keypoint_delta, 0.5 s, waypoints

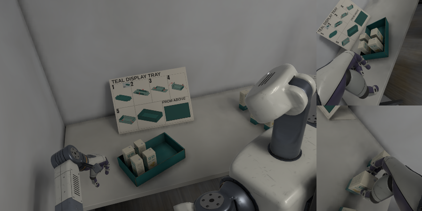R 417 891 1216, 0 100 0, -49 0 87, 36, tips 15 19 125, 24 70 125, 6 70 126, -10 40 66, -22 40 59. L -305 816 746, 0 100 0, -43 0 -90, 30, tips 15 -15 125, 15 -78 125, 6 -44 74, -10 -40 66, -22 -39 60. Base. Camera 987, -6 56 83, 99 11 0

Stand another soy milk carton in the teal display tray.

R499468499491501517508501486t502522495i499490498m500490496r500500497l501500498 L500500500498500496502500504t500500500i500500500m500500500r500500500l500500500
